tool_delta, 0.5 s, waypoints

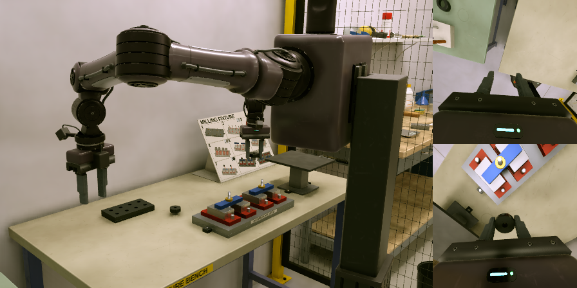R 157 477 1688, 0 100 0, -98 0 -18, 41. L -294 391 1007, 0 100 0, 53 0 85, 48. Base. Camera 1500, 0 25 97, 100 -1 0

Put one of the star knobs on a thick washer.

R544499505500500378490 L500500500500500500500 B500500500
